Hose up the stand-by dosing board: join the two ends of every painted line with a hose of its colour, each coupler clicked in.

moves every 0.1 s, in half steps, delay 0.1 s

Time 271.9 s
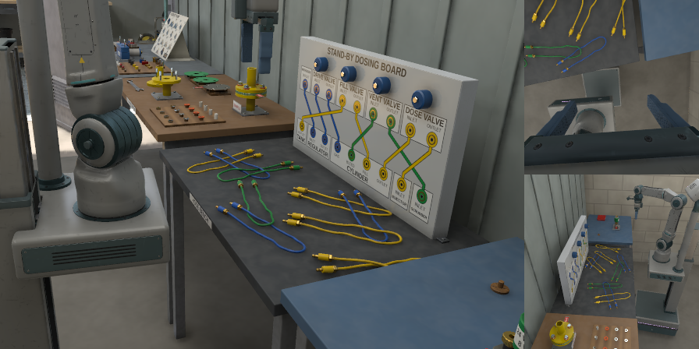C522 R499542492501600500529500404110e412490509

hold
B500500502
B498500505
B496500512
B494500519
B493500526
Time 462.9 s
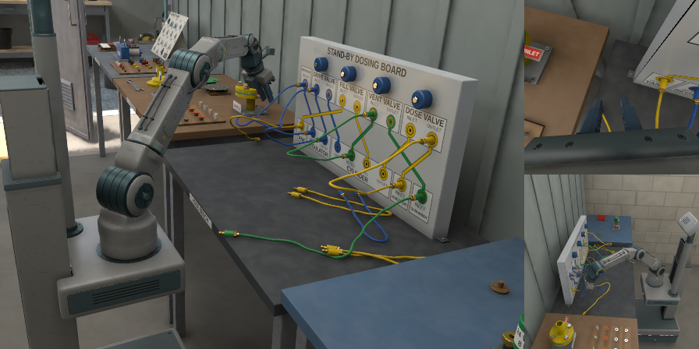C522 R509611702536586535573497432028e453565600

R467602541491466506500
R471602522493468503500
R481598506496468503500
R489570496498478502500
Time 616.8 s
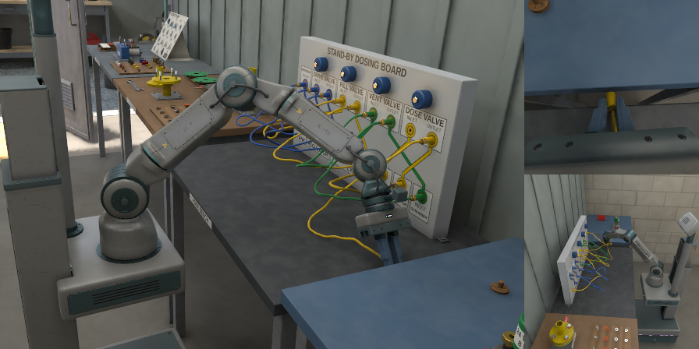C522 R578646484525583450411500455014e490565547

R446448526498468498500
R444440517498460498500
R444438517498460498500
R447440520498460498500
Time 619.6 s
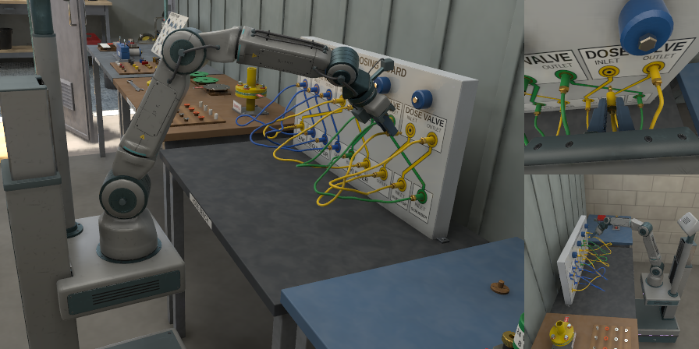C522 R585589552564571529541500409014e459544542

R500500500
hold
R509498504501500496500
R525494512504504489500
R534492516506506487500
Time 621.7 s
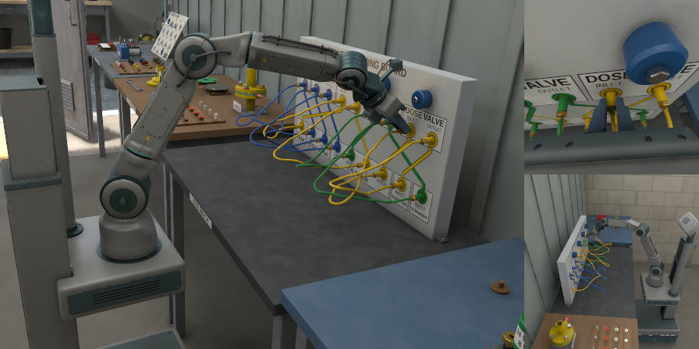C522 R594588557570565530539500408013e465546543

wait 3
R498500498
hold
hold
R498500498500500502511
hold
hold
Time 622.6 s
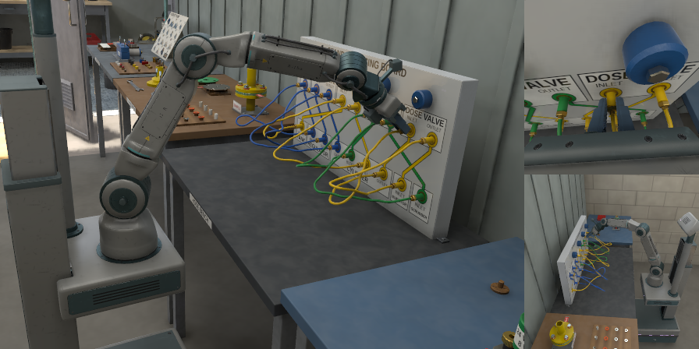C522 R594588557570565530539500408024e465546543

hold
R487486494
R463464485
R439444477500500500504
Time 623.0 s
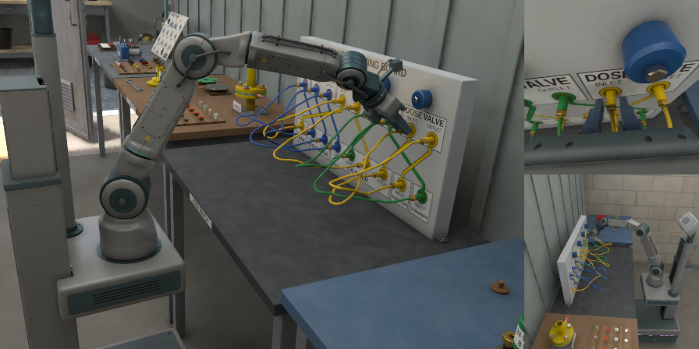C522 R593588556569565530539500408024e464546543

R426440475
R418446477499500504507
R411448480497500505500
R403450483497500507508
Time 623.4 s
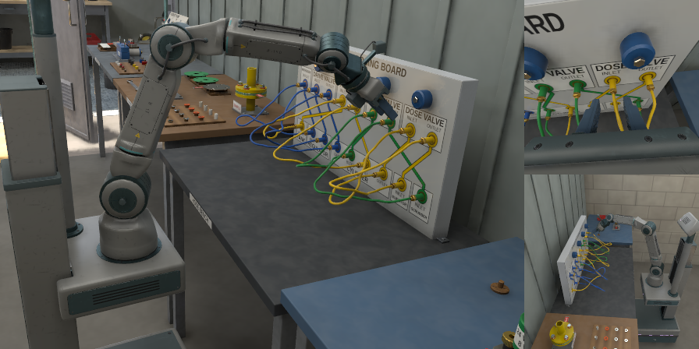C522 R579577552569566530539501408035e451540541

R402452486497500507500
R399452484496500509508
R400452486496500509500
R400452486498500509508
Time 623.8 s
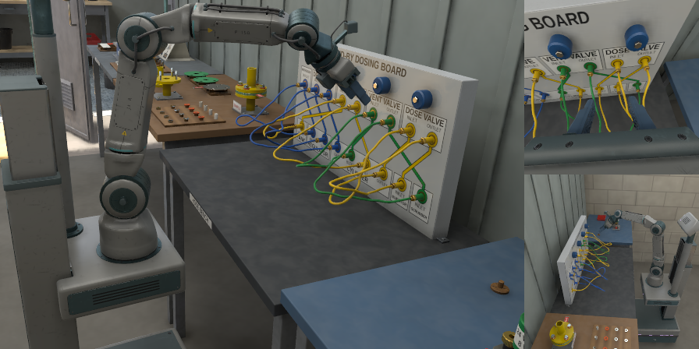C522 R560567548566569528539500408051e433536539

R402454486497498507500
R422462488497498505500
R458480494499500504500
hold
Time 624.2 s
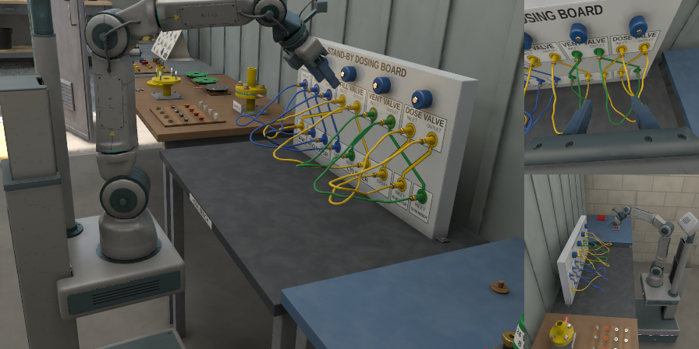C522 R539557546563573527539500408059e417536536

hold
hold
hold
hold
hold
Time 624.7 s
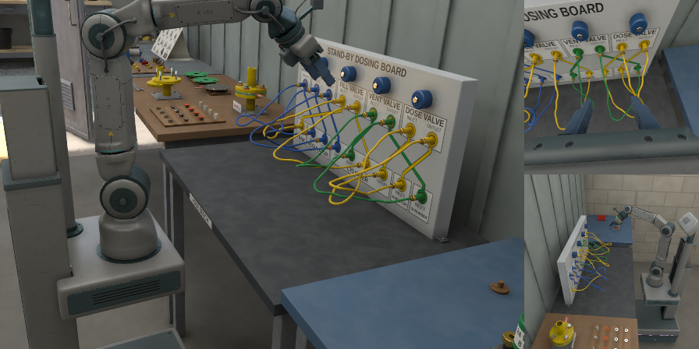C522 R539557546562573527539500408059e417536536

R502500500
hold
hold
hold
R494506542500500500496
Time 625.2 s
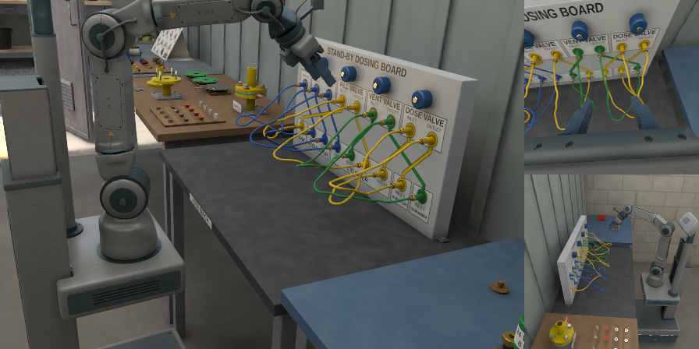C522 R539557545562573527539500408059e418536536

R489514585498500500492
R484520613498498500500
R486520610498498502495
R486520608
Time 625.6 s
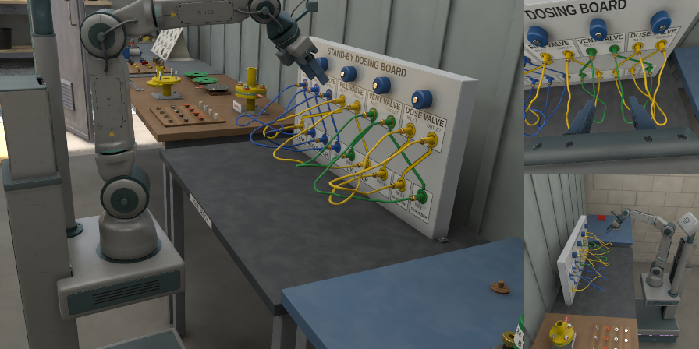C522 R537560562562574527540500408047e416536537

R486518610500500502496
R486520608
R486520608500498502496
R486520608
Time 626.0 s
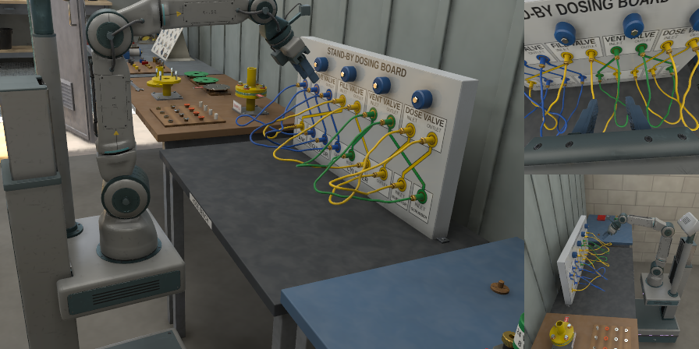C522 R534565586561575527540500408038e418536539

R486520608498498500496
R488520608498500500500
R488518610500500502496
R488518608500498502500
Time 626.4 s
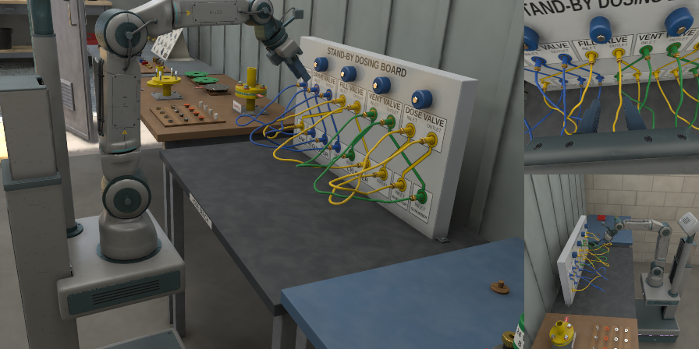C522 R532568606560575526540500408031e423536542

R485520606500498502496
R487522606
R491522605500500500497
R495522605
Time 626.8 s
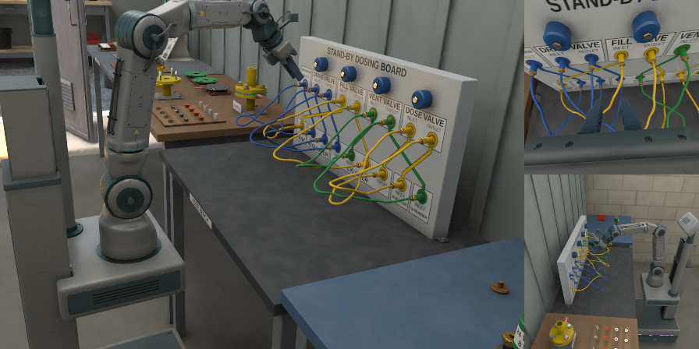C522 R530572627559576527541500409024e433537548

R499522602498498500500
R504526597
R509528594500500502497
R516530588
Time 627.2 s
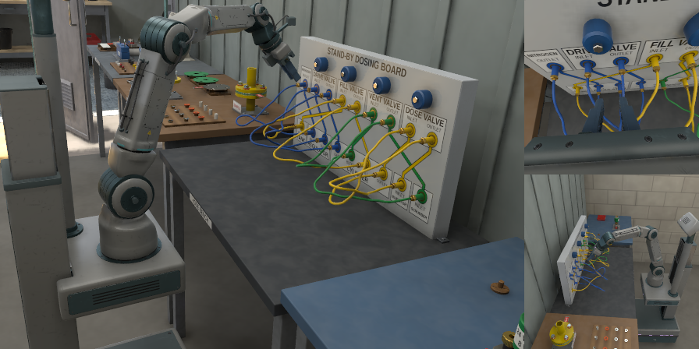C522 R530577647559577526541500409021e444541559

R521530580
R517520550
hold
hold
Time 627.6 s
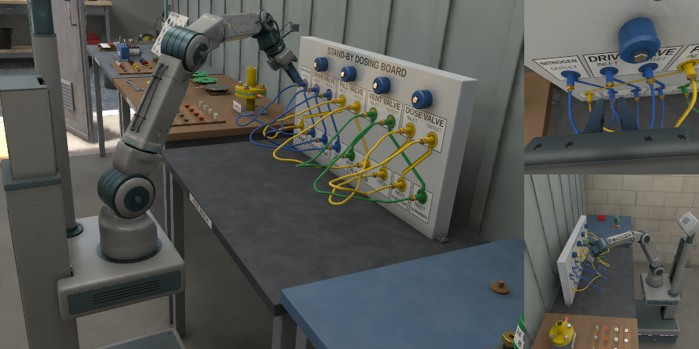C522 R533582661558577526541500409020e454547570

hold
hold
R509512504
R518524509
R527536513
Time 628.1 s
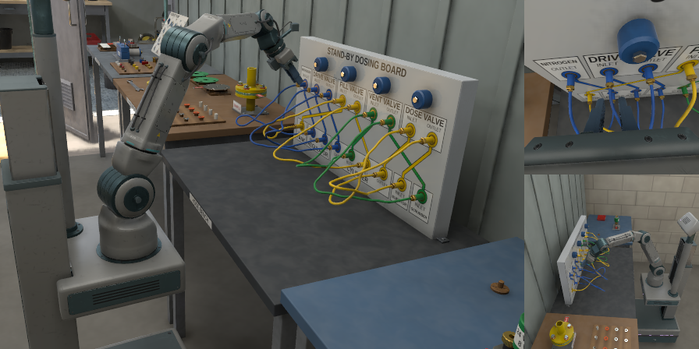C522 R534583661558577527541500409020e455548571

R525534514
R518528509
R511522504e514506501
R504512501
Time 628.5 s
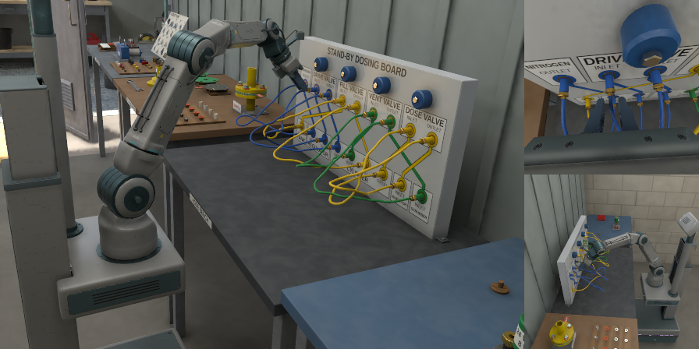C522 R538589663558577527541500409020e457550574

hold
hold
R498498500500498500479
hold
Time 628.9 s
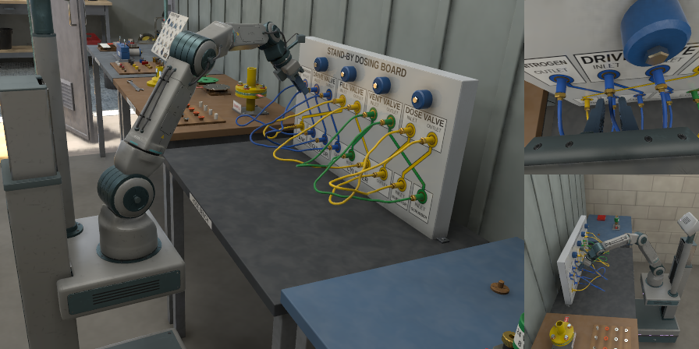C522 R539591663558577527541500409020e459550573

hold
hold
R502500500
R511500504501500496500
R522500508501502494500
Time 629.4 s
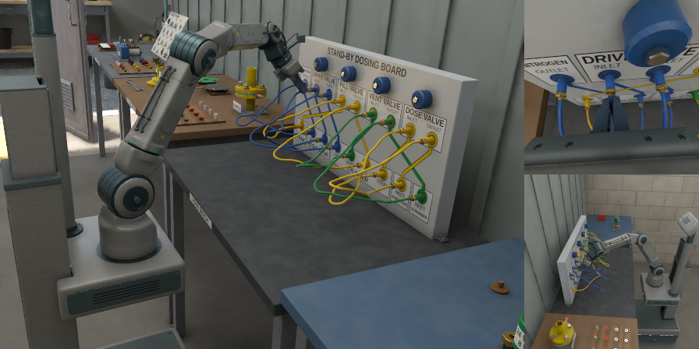C522 R539590664558577527542500409004e459550573

R531500513503502493500
R541502513505502493500
R541504513505500493500
R534504510
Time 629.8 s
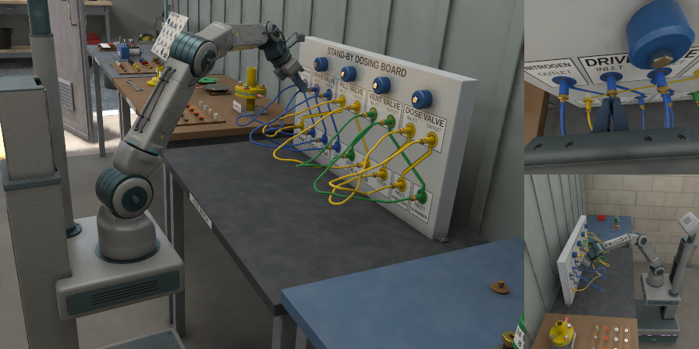C522 R539590665559576527541500409004e460552575

R516506499502500498500
R496506491500500502500
R496506491498500502500
R500500498
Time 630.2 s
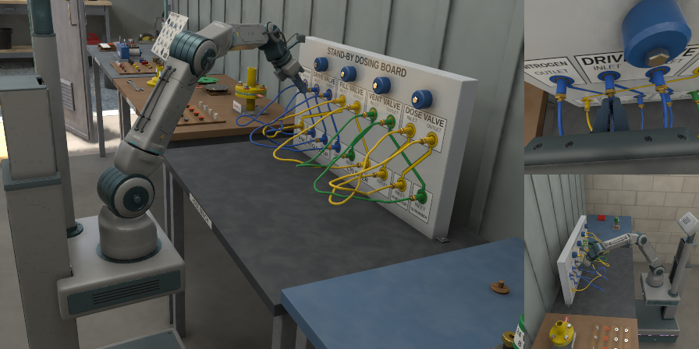C522 R539590663559576527541501409004e459550573

hold
R504500501500500500500
R502500502
hold
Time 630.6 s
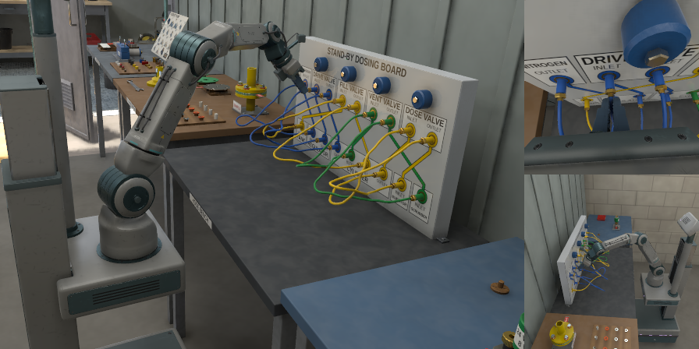C522 R539590664558577527542500409004e459550573

hold
R502500500500500500520
hold
hold
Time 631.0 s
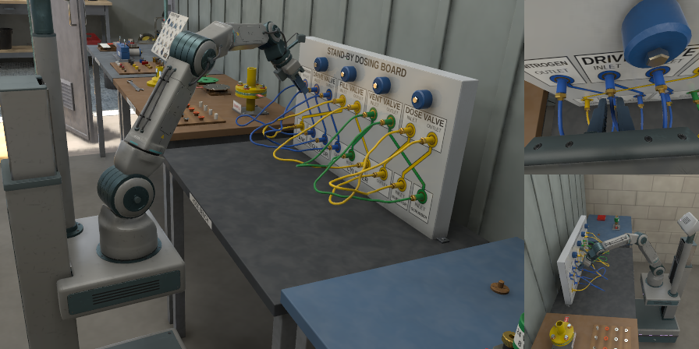C522 R539590664558577527542500409024e459550573

hold
R487488494
R464464480
R440442464500500500504
R432436452
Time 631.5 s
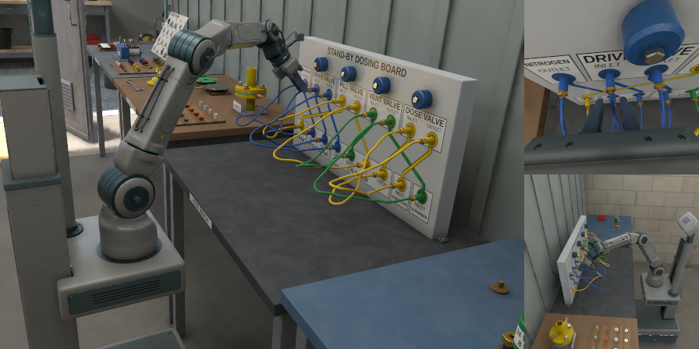C522 R537588662558577527542500409024e456549572

R434440439500500500508
R438444428
R438446418500500500508
R438448416
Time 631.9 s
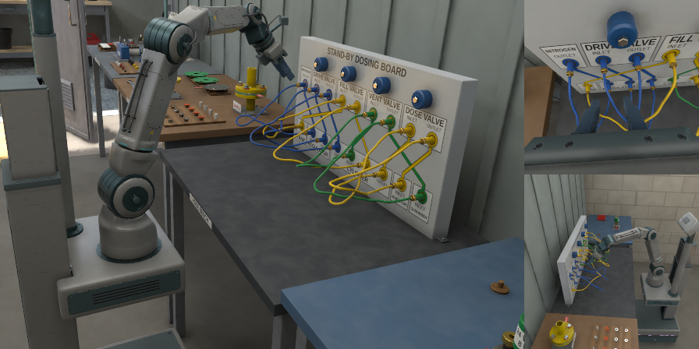C522 R523575651559576527542500409036e444541560

R438448416498500500508
R438448416
R438450416498502502507
R438450416
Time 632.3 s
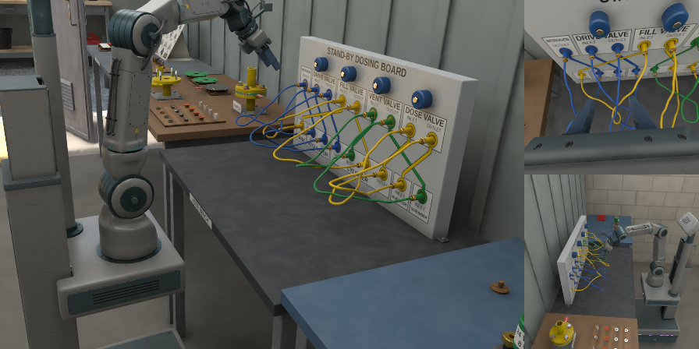C522 R510565634559576527542500409052e427536547

R451460434
R475478466500500500500
hold
hold
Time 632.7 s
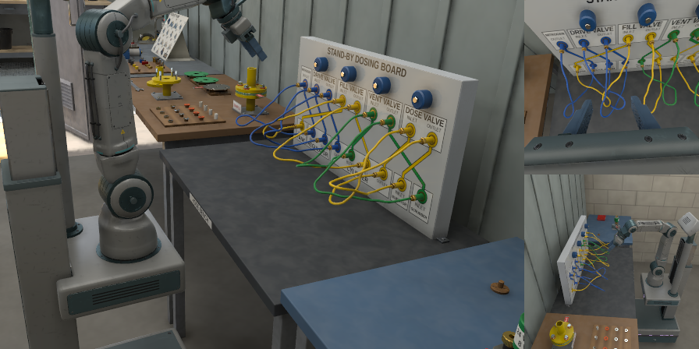C522 R500557621559576527541500409059e414536539

hold
hold
R500500500
hold
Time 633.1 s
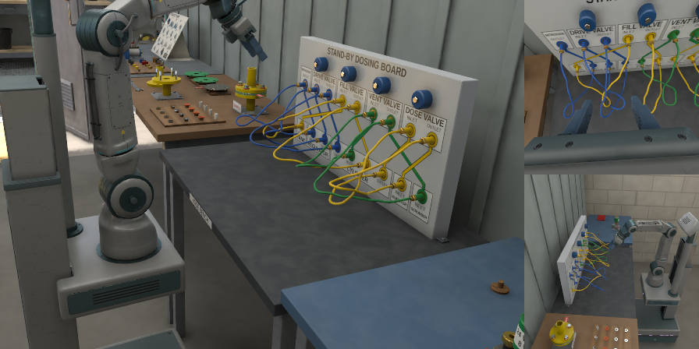C522 R501557621559577527541500409059e414536539

hold
hold
hold
hold
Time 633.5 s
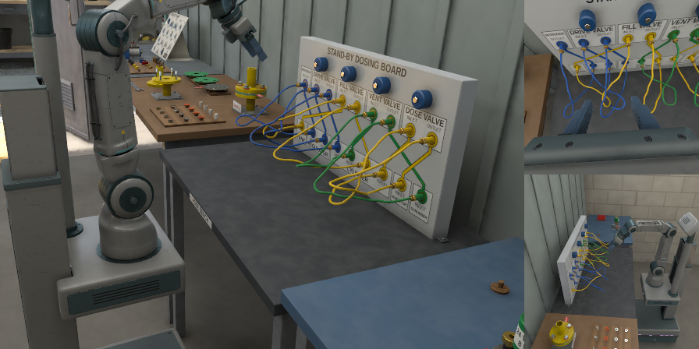C522 R501557621559577527541500409059e414536539

done
